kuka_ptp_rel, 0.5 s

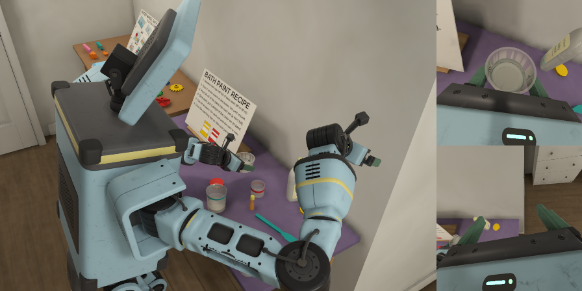R joints 106 66 -74 114 66 -63 -140, 559 -309 486, 80 17 -58, 21 -98 1, 110. L joints 38 29 -55 107 -11 -71 -111, 521 152 123, 82 5 -57, 9 -100 4, 71. Torso joints 500. Base. Camera -165 -832 1127, 39 69 -61, 87 -49 0

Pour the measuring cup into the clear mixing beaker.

R: PTP_REL {A1 0.14, A2 -0.03, A3 0.07, A4 0.09, A5 0.01, A6 -0.14, A7 0.06}
L: PTP_REL {A1 -4.81, A2 -12.52, A3 -4.01, A4 8.07, A5 -11.16, A6 -18.59, A7 4.76}
L: GRIP(70.3)
